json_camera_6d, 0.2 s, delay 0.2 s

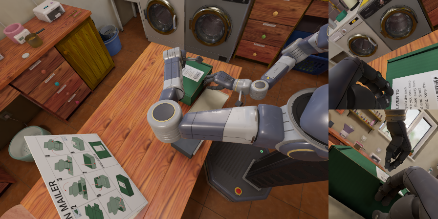R 230 -128 826, -47 9 88, -70 -64 -30, 14, tips 16 32 124, 24 61 126, 7 61 125, -10 40 66, -21 39 59. L 95 -230 835, 13 36 92, -17 92 -34, 0, tips 16 -45 122, 24 -52 125, 5 -49 125, -10 -42 60, -21 -40 55. Base. Camera 1550, -10 -49 -87
{"right": {"position": [0.230, -0.128, 0.826], "rotation": [-0.539, 0.759, -0.365, -0.702, -0.644, -0.303], "gripper": 0.014, "thumb": [0.016, 0.032, 0.124], "index": [0.024, 0.061, 0.126], "middle": [0.007, 0.061, 0.125], "ring": [-0.010, 0.040, 0.066], "little": [-0.021, 0.039, 0.059]}, "left": {"position": [0.095, -0.230, 0.835], "rotation": [0.977, 0.117, -0.179, -0.173, 0.924, -0.341], "gripper": 0.000, "thumb": [0.016, -0.045, 0.122], "index": [0.024, -0.052, 0.125], "middle": [0.005, -0.049, 0.125], "ring": [-0.010, -0.042, 0.060], "little": [-0.021, -0.040, 0.055]}, "base": [0.000, 0.000, 0.000]}

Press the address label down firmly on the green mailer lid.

{"right": {"position": [0.210, -0.139, 0.834], "rotation": [-0.538, 0.760, -0.366, -0.704, -0.643, -0.301], "gripper": 0.015, "thumb": [0.015, 0.032, 0.124], "index": [0.024, 0.061, 0.126], "middle": [0.006, 0.062, 0.126], "ring": [-0.010, 0.040, 0.066], "little": [-0.021, 0.039, 0.060]}, "left": {"position": [0.097, -0.224, 0.845], "rotation": [0.977, 0.117, -0.181, -0.174, 0.924, -0.341], "gripper": 0.000, "thumb": [0.015, -0.044, 0.122], "index": [0.024, -0.051, 0.125], "middle": [0.004, -0.050, 0.126], "ring": [-0.010, -0.041, 0.060], "little": [-0.021, -0.040, 0.055]}, "base": [0.000, 0.000, 0.000]}
